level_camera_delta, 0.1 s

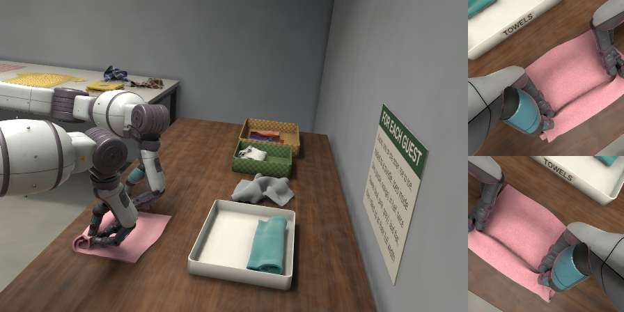R -281 567 952, -56 81 17, 82 57 -1, 0, tips 22 44 154, 30 64 155, 6 62 154. L -251 567 1130, -60 80 1, -77 -58 26, 0, tips 21 -44 155, 30 -62 155, 6 -61 153. Base. Camera 1402, 3 33 94, 100 -9 0

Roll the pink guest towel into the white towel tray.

R501500500499500499501t501517494i499488495m500497498 L501500499500500498500t501481494i499508497m500502499 B500500500
